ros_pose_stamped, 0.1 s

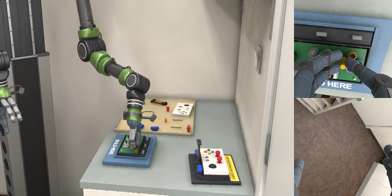R 310 -221 1003, 58 0 -82, 82 0 58, 126, tips 0 -75 146, 12 74 147, -12 74 147. L 533 169 890, -7 4 -100, 66 -75 -7, 3, tips 0 11 145, 12 -9 147, -12 -9 147. Base. Camera 1600 -653 1534, -73 61 -32, 64 77 0
right_pose: {position: {x: 0.3103, y: -0.2213, z: 1.0030}, orientation: {x: 0.675, y: 0.673, z: 0.213, w: 0.215}}
right_gripper: {position: 0.1261}
right_thumb: {thumb_x: 0.0000, thumb_y: -0.0749, thumb_z: 0.1456}
right_index: {index_x: 0.0115, index_y: 0.0737, index_z: 0.1467}
right_middle: {middle_x: -0.0115, middle_y: 0.0737, middle_z: 0.1467}
left_pose: {position: {x: 0.5327, y: 0.1693, z: 0.8904}, orientation: {x: -0.934, y: -0.355, z: 0.026, w: 0.029}}
left_gripper: {position: 0.0034}
left_thumb: {thumb_x: 0.0000, thumb_y: 0.0111, thumb_z: 0.1449}
left_index: {index_x: 0.0115, index_y: -0.0095, index_z: 0.1465}
left_middle: {middle_x: -0.0115, middle_y: -0.0094, middle_z: 0.1466}
base: {forward: 0.0000, left: 0.0000, turn_left: 0.000}

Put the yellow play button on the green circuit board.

right_pose: {position: {x: 0.3100, y: -0.2215, z: 1.0030}, orientation: {x: 0.675, y: 0.673, z: 0.213, w: 0.216}}
right_index: {index_x: 0.0115, index_y: 0.0736, index_z: 0.1468}
right_middle: {middle_x: -0.0115, middle_y: 0.0736, middle_z: 0.1468}
left_pose: {position: {x: 0.5327, y: 0.1692, z: 0.8904}, orientation: {x: -0.934, y: -0.355, z: 0.026, w: 0.029}}
left_gripper: {position: 0.0000}
left_thumb: {thumb_x: 0.0000, thumb_y: 0.0111, thumb_z: 0.1459}
left_index: {index_x: 0.0115, index_y: -0.0094, index_z: 0.1466}
left_middle: {middle_x: -0.0115, middle_y: -0.0104, middle_z: 0.1466}
